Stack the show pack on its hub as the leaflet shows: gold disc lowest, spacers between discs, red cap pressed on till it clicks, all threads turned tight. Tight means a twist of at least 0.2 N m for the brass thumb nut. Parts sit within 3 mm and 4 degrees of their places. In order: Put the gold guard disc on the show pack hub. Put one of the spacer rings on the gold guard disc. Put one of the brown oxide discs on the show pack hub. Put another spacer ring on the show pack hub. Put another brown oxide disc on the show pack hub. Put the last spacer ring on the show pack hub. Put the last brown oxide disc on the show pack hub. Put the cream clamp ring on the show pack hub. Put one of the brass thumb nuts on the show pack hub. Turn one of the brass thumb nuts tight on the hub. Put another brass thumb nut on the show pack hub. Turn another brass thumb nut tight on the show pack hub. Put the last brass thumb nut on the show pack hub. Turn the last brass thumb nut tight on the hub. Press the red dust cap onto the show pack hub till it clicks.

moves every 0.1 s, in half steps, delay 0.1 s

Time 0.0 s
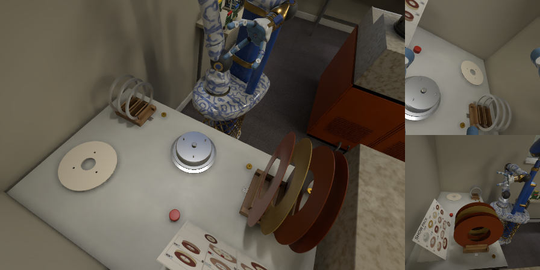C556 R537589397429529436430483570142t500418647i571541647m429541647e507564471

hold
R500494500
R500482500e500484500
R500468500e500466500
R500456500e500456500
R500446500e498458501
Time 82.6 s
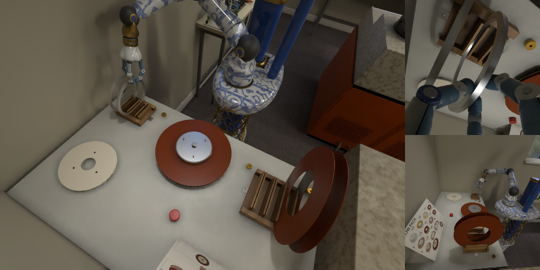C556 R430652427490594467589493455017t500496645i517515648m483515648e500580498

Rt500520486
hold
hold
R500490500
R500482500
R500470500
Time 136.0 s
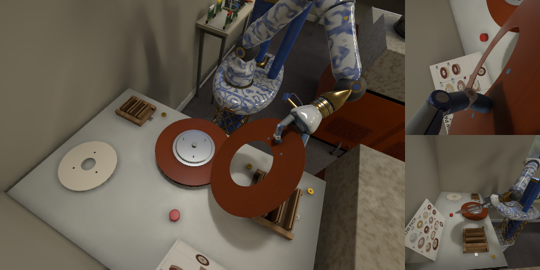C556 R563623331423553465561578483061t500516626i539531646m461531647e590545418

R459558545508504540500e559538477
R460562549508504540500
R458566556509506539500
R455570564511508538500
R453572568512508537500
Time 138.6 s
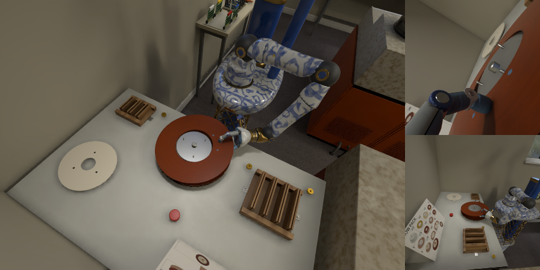C556 R532675364402493480493600499063t500516626i539534646m461533646e622605394

R504514502
R504514502
R504512502
hold
hold
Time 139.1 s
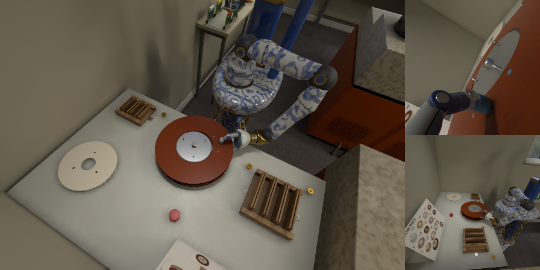C556 R532679364402492480493600499063t500517626i539533646m461532646e622609393

R503500500
hold
Rt500493509i508504500m492504500
Rt500477519i513508499m487508499
Rt500478518i517507499m483507499
Rt500480512i518505497m482505497
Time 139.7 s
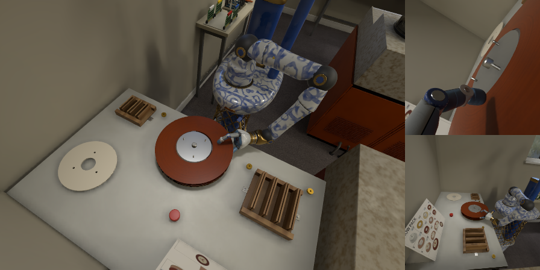C556 R533679364402492479493600499067t500499642i549537646m450537647e622609393

Rt500482507i513501498m487501498
Rt500483505i503498499m497498499
Ri492496500m508496500
Rt500495501i490497501m510497501
hold
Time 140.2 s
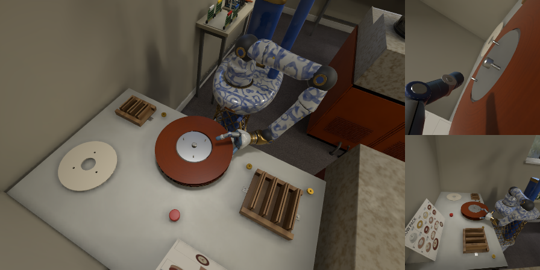C556 R533679364402493479493600499084t500478649i554535645m446534645e622609393

hold
R501500502500500497500
R507500502500500494500
R513500502502500490500
R519502505504500486500t500499501m501498500
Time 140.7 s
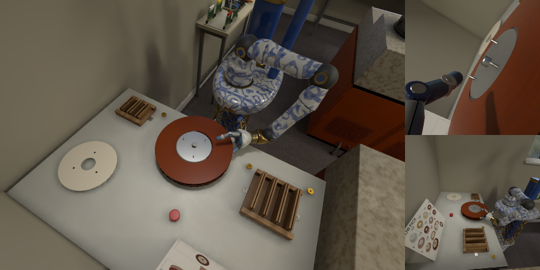C556 R534679364402497479497600499080t500478650i550535646m450534646e622606394

R526502507505500478500i498498500m502498500
R535502507505500472500
R545502509507500468500
R557500512507500465500i500499500m500498500
R560488512507500465500i497498500m503498500
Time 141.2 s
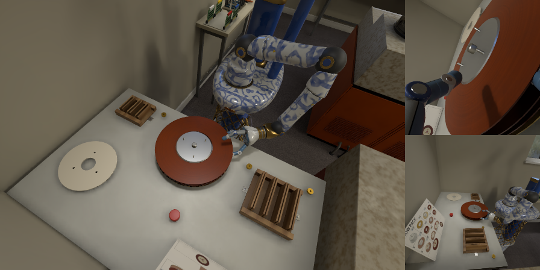C556 R545681367405523479523597505077t500477651i548533646m452532646e619588398

R554472512507500465500
R536450509507502471500i496497500
R517436504507502474500t500503498
R503436500505500481500t500505497m501499499
R497444500503500485500
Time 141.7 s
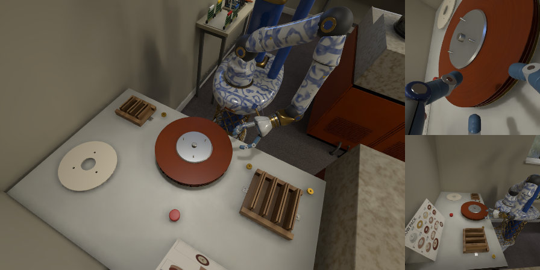C556 R554669369415548481547588511070t500480649i545530646m454530646e605561406

R497460500t500503498
R497476500502502496500
R499488498
hold
hold
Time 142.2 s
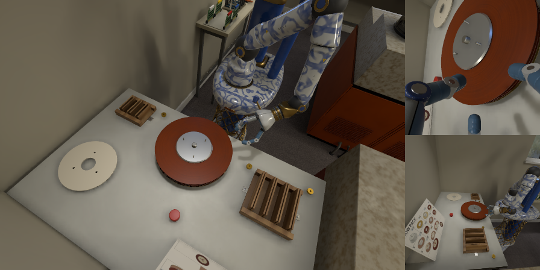C556 R553663368417553483551585511067t500483647i544530646m455529645e599554410

hold
B503498500
B511493500
B522488500
B530484500
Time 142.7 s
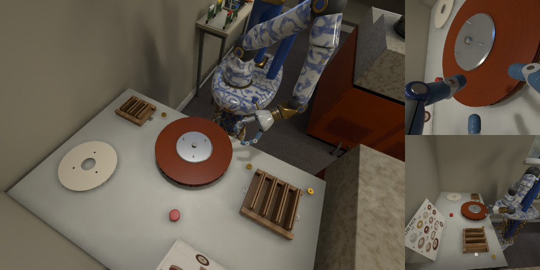C556 R549663366417552482551585511067t500483647i544530646m455529645e594554407

B532482500
R500500500 B529483500
B521488500
B510495500
hold
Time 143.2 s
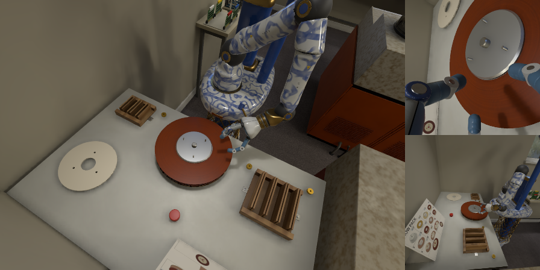C556 R536663357417553483551585511067t500483647i544530646m455529645e583554399

hold
hold
hold
hold
hold
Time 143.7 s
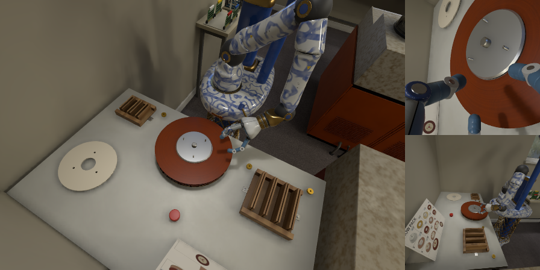C556 R537663358417552483551585511067t500483647i544530646m455529645e583554399

hold
R493498495500500497500t500487500i488488500m513489501
R487496490500500494500t500476500i493491501m508492502
R472492482500502487500t500472500i500496501m501497501
R457490474500502482500t500475499i509504500m491505500
R442490465498502476500t500479500i514508500m486508500
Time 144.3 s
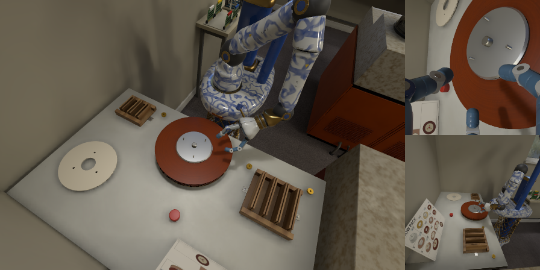C556 R533662355420558483557582511073t500457647i540523647m461523647e576551399

R428488458497502471500t500481500i515509500m484509500
R414490454496500467500t500483500i515509500m485508500
R404492455494498465500
R399496457490498467500
R398500460486496470500
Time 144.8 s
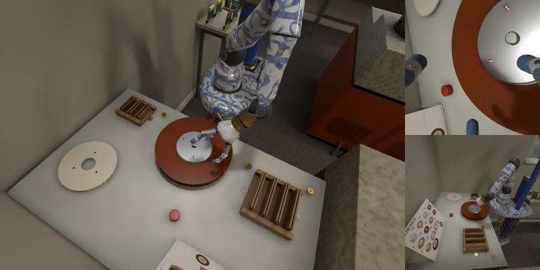C556 R511661343439577482577563508122t500430647i559534647m441534647e555544399

R395504468482492473500
R393508475481490474500
R392510486479488476500
R390514493478486480500
R390516503479484484500e435522476
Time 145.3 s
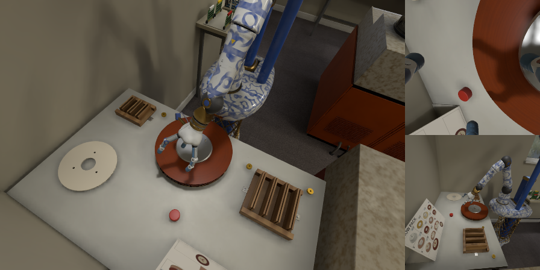C556 R483663336461585466590544507124t500430647i560535647m440535647e537546396

R393518509481482487500e423528476
R389520515487482490500e418534477
R393522519492480494500e421540478
R397524524499478496500e421546478
R396526525503478497500
